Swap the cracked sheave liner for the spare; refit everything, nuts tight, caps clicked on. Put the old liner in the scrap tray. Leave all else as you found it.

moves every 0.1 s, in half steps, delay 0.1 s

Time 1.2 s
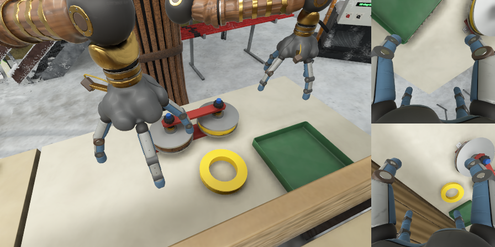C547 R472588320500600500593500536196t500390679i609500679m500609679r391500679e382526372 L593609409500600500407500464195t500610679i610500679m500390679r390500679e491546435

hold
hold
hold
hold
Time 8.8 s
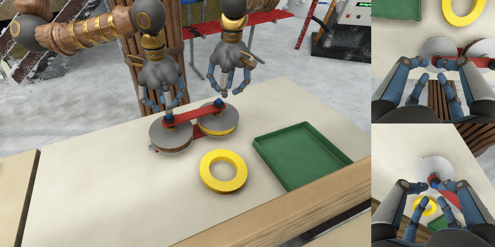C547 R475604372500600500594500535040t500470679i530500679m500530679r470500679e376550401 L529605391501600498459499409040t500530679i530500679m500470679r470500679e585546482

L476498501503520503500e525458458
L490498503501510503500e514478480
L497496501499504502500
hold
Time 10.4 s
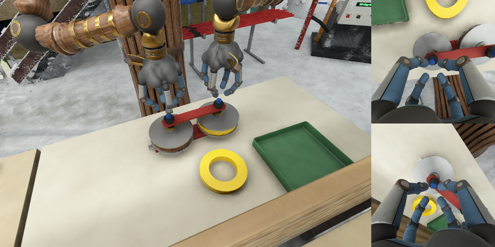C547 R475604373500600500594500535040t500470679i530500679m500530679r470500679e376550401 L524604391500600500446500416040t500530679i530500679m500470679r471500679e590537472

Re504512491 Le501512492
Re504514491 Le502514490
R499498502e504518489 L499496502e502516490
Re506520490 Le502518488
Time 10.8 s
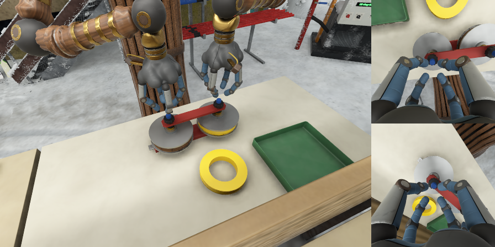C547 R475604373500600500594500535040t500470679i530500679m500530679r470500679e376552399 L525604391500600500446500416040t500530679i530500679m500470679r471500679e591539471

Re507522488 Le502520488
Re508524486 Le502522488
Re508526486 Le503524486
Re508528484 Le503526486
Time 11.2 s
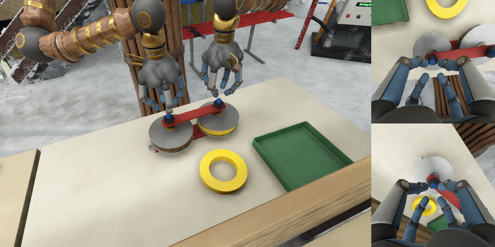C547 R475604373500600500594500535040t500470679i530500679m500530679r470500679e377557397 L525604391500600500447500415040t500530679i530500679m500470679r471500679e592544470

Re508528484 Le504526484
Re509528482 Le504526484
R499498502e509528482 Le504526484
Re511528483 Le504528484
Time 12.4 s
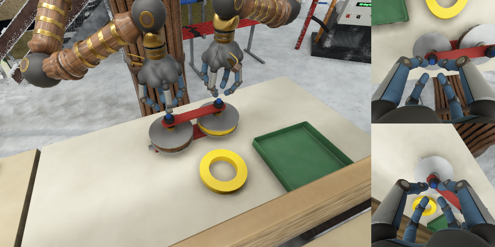C547 R475604373500600500594500535040t500470679i530500679m500530679r470500679e379571383 L524604391500600500446500416040t500530679i530500679m500470679r471500679e595562462

Re503504471 Le501524481
Re504506474 L499500502e501522481
Re503508475 Le501522481
Re502506477 Le500520483
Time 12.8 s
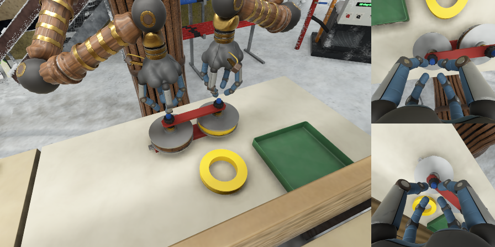C547 R475604372500600500594500535040t500470679i530500679m500530679r470500679e379573377 L524604391500600500446500416040t500530679i530500679m500470679r471500679e596567459

Re503504482 L499500502e501516486
R499500502e503502486 Le501512487
Re502502488 Le500510489
hold
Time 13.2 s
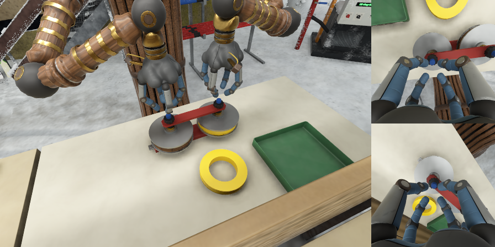C547 R475604372500600500594500535040t500470679i530500679m500530679r470500679e379574373 L524604391500600500446500416040t500530679i530500679m500470679r471500679e597571456

Re502502494 Le500506494
hold
hold
L499500502
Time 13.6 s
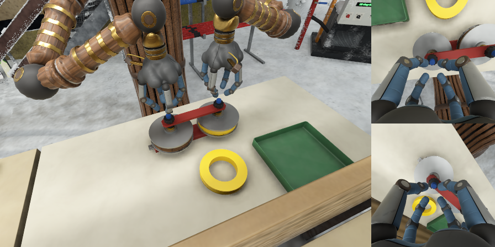C547 R475604372500600500594500535040t500470679i530500679m500530679r470500679e380574372 L524604391500600500446500416040t500530679i530500679m500470679r471500679e597573455

hold
hold
R499502502 L499502502500496500500
R502518505500496500500e492486493 L500518504500476500500e518480503
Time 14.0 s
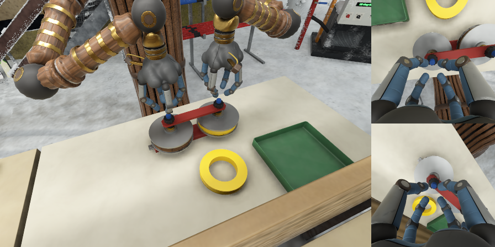C547 R475604372500600500594500535040t500470679i530500679m500530679r470500679e380574372 L524604391500600500446500416040t500530679i530500679m500470679r471500679e597573455

R504534506500490500500e484472487 L504534506500452500500e531462508
R502538505500486500500e480464486 L504538506500430500500e514494514
R500536504500484500500e480464486 L503538503500414500500
R499530504500484500500e484468487 L499530504500408500500
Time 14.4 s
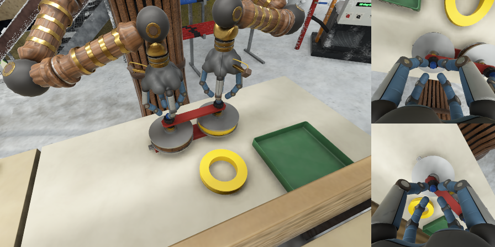C547 R476612373499600500590501543040t500470679i530500679m500530679r470500679e377569369 L525611392500600500486500401040t500530679i530500679m500470679r471500679e600569457

R497520501501484498500t500503500i497500500m500497500r503500500e487474490 L497520501500410500500t500497500i497500500m500503500r503500500e476546512
R497512501501486498500t500508500i492500500m500491500r509500500e491474490 L499512502498424499500t500492500i491500500m500509500r509500500e499502502
R499506502500490500500t500512500i488500500m500488500r512500500e495474490 L499508502498442499500t500488500i487500500m500512500r513500500e524460494
R501502503500494500500t500512500i488500500m500488500r512500500e497474490 L499502502500468500500t500488500i488500500m500512500r512500500e525454490
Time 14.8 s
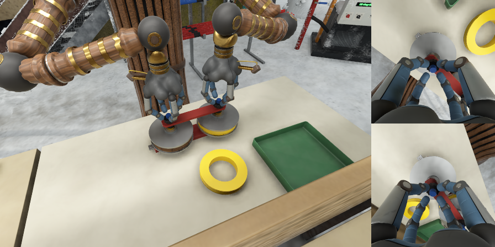C547 R476616373500600500585500552031t500475679i526500679m500525679r475500679e374563367 L525616392500600500546500411030t500525679i525500680m500475679r475500680e597577460

Rt500503499i495500498m500495498r505500498e497476490 L501500503t500497498i494500497m500506497r506500497e516466491
Rt500500499i498500499m500497499r503500499 L499500502500498500500t500499500i498500499m500503499r503500499e512474492
R499502502t500502499i497500499m500497499r504500499 L499502502t500497499i495500498m500505498r505500498e511476494
R499510502t500506498i493500497m500493497r508500497 L499508502t500493498i490500496m500509496r510500496e510480497
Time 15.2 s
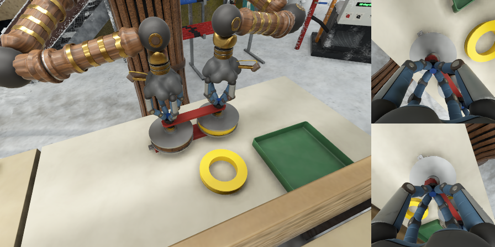C547 R476616373500600500584500554018t500481678i518500678m500518679r481500679e373558365 L525616392500600500554500416018t500518679i519500679m500481679r482500679e601569458

R499518502t500508497i490500496m500491496r510500495 L499518502t500491496i485500493m500514493r514500493e506486500
R499516504t500508497i489500495m500490495r510500495 L501518503e504494501
Rt500508496m500489494r511500494 L501516503e502500501
R499508502t500508496i488500494m500488494r513500494 L499510502e503494497
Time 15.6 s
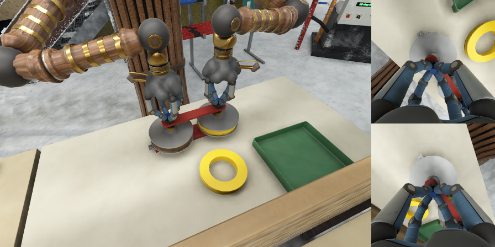C547 R476617373500600500584500554014t500483678i517500678m500517678r483500679e373558365 L525617392500600499554499416014t500517679i517500679m500483678r483500679e603565458

R499504502t500508496 L499504502e505486493
R499502504500500500500 Le502488494
R499502504
hold
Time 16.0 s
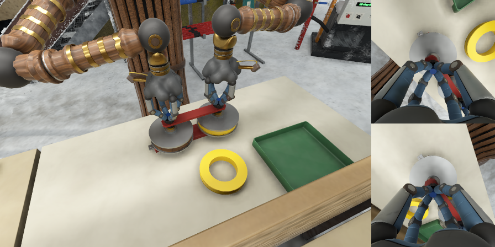C547 R476617373500600500584500554014t500483678i517500678m500517679r483500679e373558365 L525617392500600500554500416014t500517679i517500679m500483679r483500679e604562457

hold
R499500504t500514492i480500488m500480488r520500488 L499502502t500487493i480500489m500519489r520500489e501492496
R499498504t500520487i471500480m500470480r530500480 L499498502t500482489i473500483m500527483r527500483e507478494
R499496502t500521487i470500480r531500479 L499496502i472500482e507472492
R499492502t500518489i474500483m500473483r528500482 L499492502i473500483e507474492
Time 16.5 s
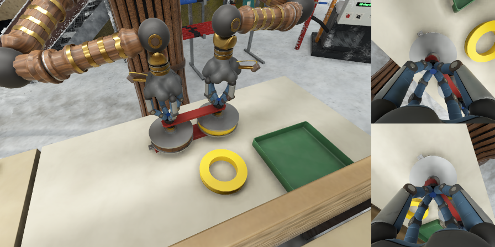C547 R476617373500600500584500554013t500484678i516500678m500516678r483500679e373558365 L525617392500600500554500416013t500516678i516500679m500483678r484500679e605559456

R499488504t500515491i478500486m499477486r523500485 L499488502e505480493
R499486504t500516491i476500485m499475485r525500484 L499488502
R499486504t500518489i473500483m500472482r528500482 L499486502
R499492502t500515491i478499486m500477485r523500485 L499488504
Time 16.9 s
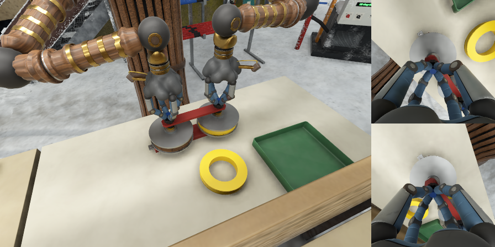C547 R476615373500600500584500554013t500484678i516500678m500516678r484500679e373558365 L525616391500600500554500416013t500516678i516500679m500483678r484500679e607555455

Rm500477486
hold
R499500502 Lt500484490i474501483m500526484r526500484
hold
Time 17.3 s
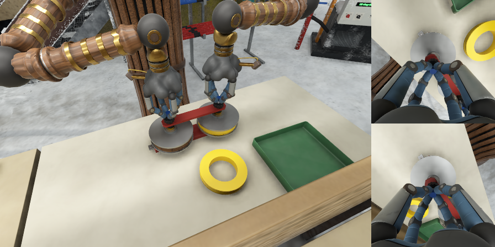C547 R476614373500600500584500554013t500484678i516500678m500516678r484500678e373557365 L525614392500600500554500416013t500516678i516500679m500483678r484500679e607555455

hold
hold
R499490502t500512493i482499490m501481489r519500489e500484494 L499490502t500487492i478500487m500521487r521499487
R496482499t500510495i486499492m501485492r516500491e501464487 L506482502t500489494i481500489m500518490r518499490
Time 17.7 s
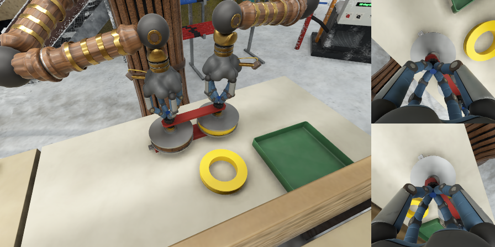C547 R476614373500600500584500554013t500484678i516500678m500516678r484500678e373557365 L525614392500600500554500416013t500516678i516500679m500484678r484500679e607555455

R486478482500506500500t500508496i488499494m501487493r513501493e485452488 L534478507500502500500t500490495i484500491m500515491r516500491
R472480461500514500500t500507497i490499495m500489495r511501494e469462497 L568480513t500491496i485500492m500514493r514500493
R457484440500526500500i491499495m500491495r510501495 L598484519500504500500t500492496i486500493m500513493r513500493
R445490425500538500500t500506497i491500496m500492496r509500496 L616492521500506500500t500492496i487499493m500511494r512500493
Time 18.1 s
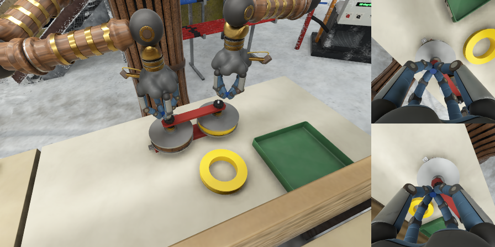C547 R473611368500600500587500550014t500483679i517500679m500516679r484500679e370549363 L533610393500600500553500416014t500517679i517500679m500483678r484500679e611552461

R442496417500552500500i492500496 L625496521500506500500t500493496i488499493
R442502417500564500500m500492496r508500496 L625498521500508500500m500510495r511500494
R445518421500576500500r509500495e466518521 L625500521501510498500i488500494
R448536424500584500500e474528522 L622506522501512498500
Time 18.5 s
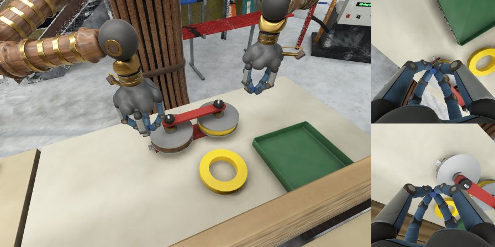C547 R459610349500600501600500506015t500483679i517500679m500517679r483500679e358550368 L563609397499600500548500412014t500517679i517500679m500483679r483500679e620549482

R456558436497588501500t500507496i491500495m500491495r510500494e486544525 L619524520501512498500t500494497i489500494r510500495
R465576452497588501500i490499495m500490495e496558526 L611544519501512498500
R477590470497580501500r510500495e502566529 L592570517500510500500
R485598483497572501500e510570530 L572594513498510499500m499509495
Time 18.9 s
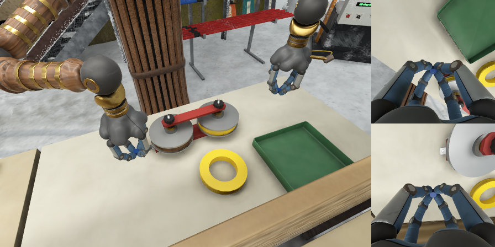C547 R451624335500600501583500444014t500483679i517500679m500517679r483500679e354559373 L588617401499600501540501408014t500517679i517500679m500483679r483500679e623547498

R492598493498560499500e514566529 L544610508499508497500
R498594499498546499500e515560527 L519616505499506497500
R499578504498532499500e517548522 L506606502499504497500
R500556504498520499500 L499588502
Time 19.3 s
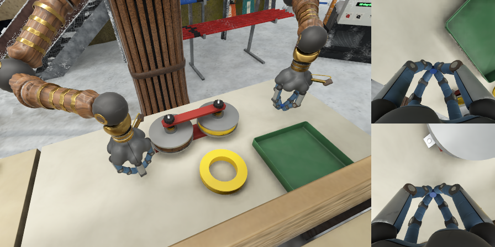C547 R449643333500600501555501416014t500483679i517500679m500517679r483500679e356573380 L597638403499600501535501406014t500517679i517500679m500483679r483500679e620556504

R499536504 L496558500499502497500
R499522502498502499500t500505497i493500496m500493496r507500496 L496534500t500495498i492500496m500507497r508500496
R499510502t500502499i498500499m500498499r503500499 L497514501498500499500t500498499i497500499m500502499r503500499
R499506502500500500500t500499500i501500500m500501500r499500500 Lt500501500i501500500m500499500r499500500
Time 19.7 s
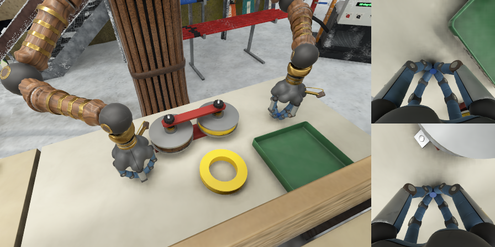C547 R449652334500600500547500412015t500483679i517500679m500517679r483500679e357578383 L597652403500600500533500406015t500517679i517500679m500483679r483500679e618563503

Rt500498500i501500500m500501500r498500500 Lt500502500r498500500
Rt500498500i502500500m500502500r497500500 Lt500503500i502500500m500498500r497500500
Rt500497500i503500500m500503500r497500500 Lt500503500i503500500m500497500r497500500
R499504502t500493501i507500501m500508501r493500501 L497506501t500507500i508500500m500494500r493500500
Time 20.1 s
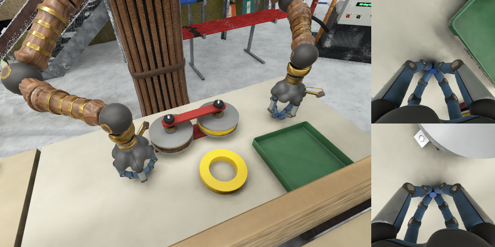C547 R449652334500600500546500411017t500482678i518499678m500518678r482500678e357579383 L597652403500600500534500406017t500518678i518500678m500482678r482500678e618563503

Rt500486501i514500501m500515501r486500501 Lt500514501i515500501m500486501r486500501
Rt500479501i521501501m500521501r479500501 Lt500522501i522500501m500479501r478500501
Rt500479501i521501501m500521501r479500501 Lt500522501i522500501m500478501r478500501
Rt500484500i517501500m500517500r483500500 Lt500518502i518500501m500481501r481500501
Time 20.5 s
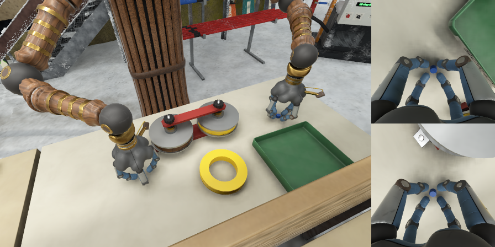C547 R449652333500600500546500411044t500468678i531500678m500531678r469500678e357579383 L597652403500600500534500406043t500532677i531500677m500470677r470500677e618563503

Rt500490501r488500501 Li512500501m500487501
Rt500499501i501500501m500501501r499500501 Lt500502502i502500502m500498502r498500502
Rt500504501i499500501r501500501 Lt500499501i499500501
Rt500507501i493500501m500492501r502500501 Lt500498501i493500501m500508501r507500501
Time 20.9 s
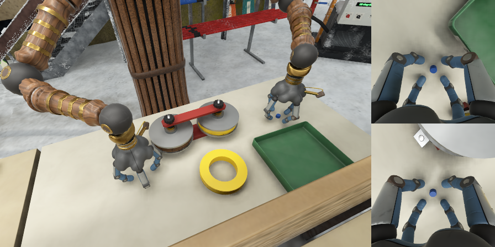C547 R449652334500600500546500411066t500458678i542500678m500543678r458500678e357579383 L597652403500600500534500406064t500541678i543500678m500457678r458500678e618563504

Rt500504500i496500500m500496500r504500500 Lt500496500i496500500m500504500r504500500
Rt500504500i496500500m500495500 Lt500496500i495500500m500505500r505500500
Ri497500500m500497500r504500500 Lt500496500i496500500m500503500r504500500
Rt500500501i500499500m499500500r501500500 Lt500498499i496500499m500504499r504500499
